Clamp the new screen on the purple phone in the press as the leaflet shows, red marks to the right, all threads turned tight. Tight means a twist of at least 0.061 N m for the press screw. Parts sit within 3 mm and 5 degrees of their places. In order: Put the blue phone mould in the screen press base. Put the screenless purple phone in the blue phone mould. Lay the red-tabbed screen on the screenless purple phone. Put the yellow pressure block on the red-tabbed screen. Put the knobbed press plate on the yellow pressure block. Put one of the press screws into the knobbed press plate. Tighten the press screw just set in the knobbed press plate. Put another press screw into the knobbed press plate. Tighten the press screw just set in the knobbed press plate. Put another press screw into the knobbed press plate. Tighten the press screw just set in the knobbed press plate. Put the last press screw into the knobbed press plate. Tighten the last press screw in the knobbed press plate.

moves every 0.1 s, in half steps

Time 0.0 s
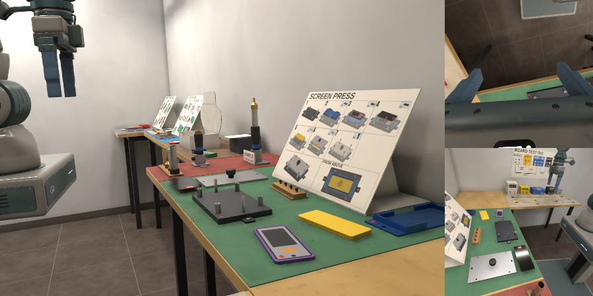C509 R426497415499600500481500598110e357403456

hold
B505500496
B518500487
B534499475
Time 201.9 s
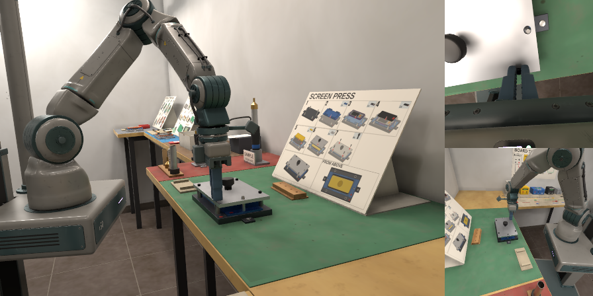C509 R493557441500600500520500402007e449449499

hold
hold
hold
R500502500500466500510
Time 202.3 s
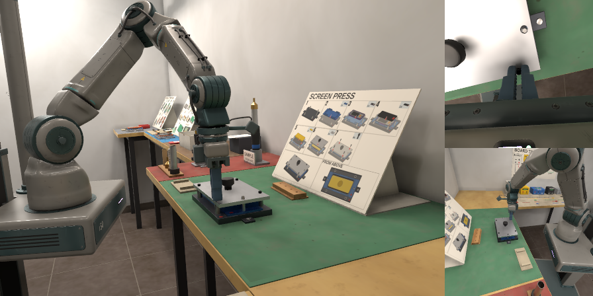C509 R493557441500600500520500402007e449451501

R498502501500430500507
R500502500500404500500
R500500500500390500500
R500498500500384500500
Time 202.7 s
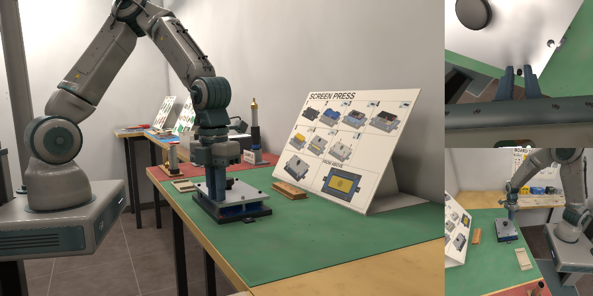C509 R493558442499600500581501441014e446445492

R500498500500384500500
R500500500502384499500
R500500500502384499500
R502498499500384500500e487484464
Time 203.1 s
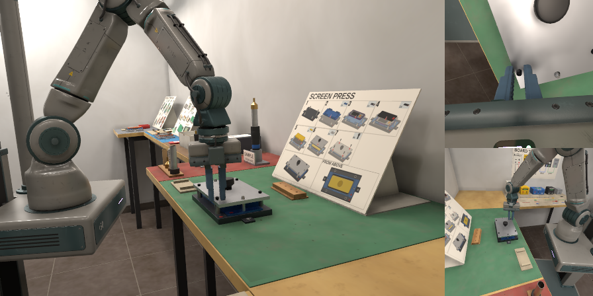C509 R493558441499600500597501525014e442439481

R500498500500384500500
R500500500500384500500
R499500498502384499500
R500500500502384499500
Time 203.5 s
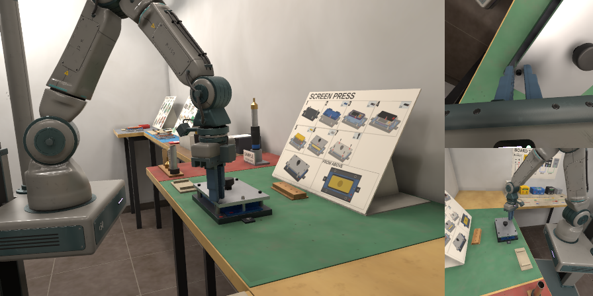C509 R493558441499600500542500591014e440437473

R500500500499386498500
R500500500499386498500e493494477
R500498500500384500500
R500498500500384500500
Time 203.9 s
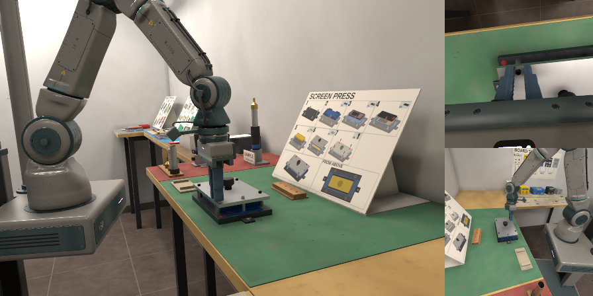C509 R493557441499600500458500591014e438435467

R500500500500384500500
R500500500500384500500
R500500500500384500500
R499500498500384500500
